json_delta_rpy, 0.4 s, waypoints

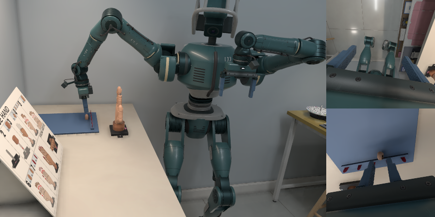R 38 -600 67, -3 12 -99, -97 -24 0, 29. L 350 45 280, 0 0 -100, 0 -100 0, 110. Base. Camera 1390 -327 586, -94 8 -34, 6 100 7

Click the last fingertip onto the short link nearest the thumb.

{"right": {"position": {"x": -0.6, "y": 0.7, "z": -40.5}, "rotation": {"roll": 0.0, "pitch": 0.2, "yaw": 0.1}}, "left": {"position": {"x": 0.0, "y": 0.0, "z": -0.1}}, "base": {"forward": -0.1, "left": -0.1, "turn_left": 0.0}}
